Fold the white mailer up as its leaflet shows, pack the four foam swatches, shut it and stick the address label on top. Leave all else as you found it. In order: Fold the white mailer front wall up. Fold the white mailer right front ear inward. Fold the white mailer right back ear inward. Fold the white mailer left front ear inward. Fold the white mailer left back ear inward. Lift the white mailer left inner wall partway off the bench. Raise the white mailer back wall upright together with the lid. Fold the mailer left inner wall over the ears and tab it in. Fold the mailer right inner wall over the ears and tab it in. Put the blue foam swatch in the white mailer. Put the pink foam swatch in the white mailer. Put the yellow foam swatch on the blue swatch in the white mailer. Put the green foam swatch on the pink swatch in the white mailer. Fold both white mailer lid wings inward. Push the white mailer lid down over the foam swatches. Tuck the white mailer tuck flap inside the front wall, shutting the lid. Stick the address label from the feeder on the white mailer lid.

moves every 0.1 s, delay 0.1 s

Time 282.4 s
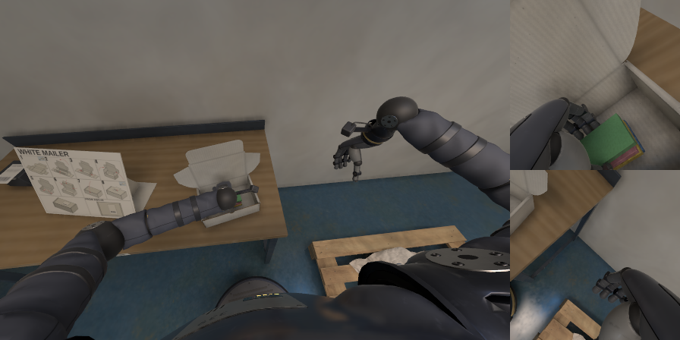C551 R575610336508591458483542589072t515503625i521590625m504590625r487591622l472593608e629567275 L471666343499600502531502405048t515486625i521422625m504423625r488423621l472425609e409603280 E488552

Lt501500500i500501500
Lt500502500i500498500m500498500r500498500l500498500
Lt500503500i500497500m500497500r500497500l500497500
Lt500504500i500495500m500495500r500495500l500495500
Lt500506500i500493500m500492500r500491500l500489500
Ll500489500
Lm500496500
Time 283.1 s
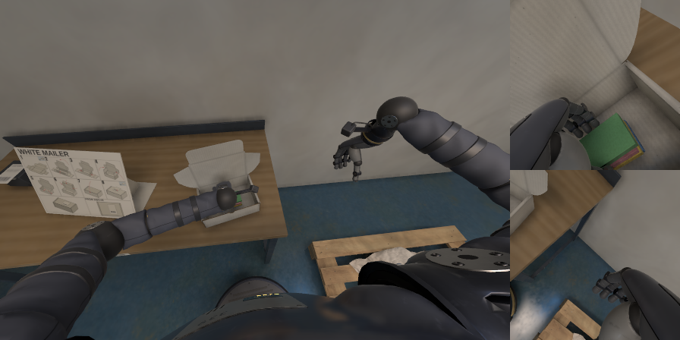C551 R575610336508591458483542589072t515503625i521590625m504590625r487591622l472593608e628567275 L471666342499600502531502405061t515491625i521415626m504415625r488416622l472416610e409603280 E488552

hold
hold
R488500504501500502500t500507500i500490500m500492500r500492500l500492501 L500486500t500499500i500501500m500501500r500501500l501501500
R468501512503499506500t500511500i500487500m500488500r500489500l500488501 L499462499
R453502518505498509500t500511500i500487500m500488500r500489500l500488501 L491449495499500498500t500492500i500508500m500508500r500509500l500508500e480481503
